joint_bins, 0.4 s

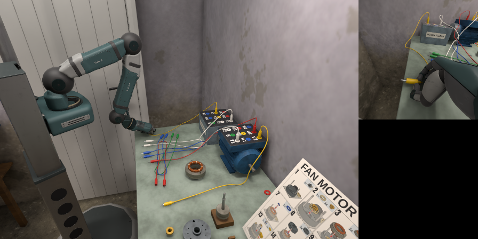R joints 14 65 142 -73 48, 420 -57 -3, 41 35 -84, 63 -78 -2, 2, tips 18 32 106, 19 56 107, 6 43 72. Torso joints 754. Base. Camera -112 -967 657, 56 67 -49, 75 -66 -3

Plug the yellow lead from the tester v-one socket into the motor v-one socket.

128 149 124 90 157 7 128 128 128 128 129 128 128 128 128 128 128 128 128
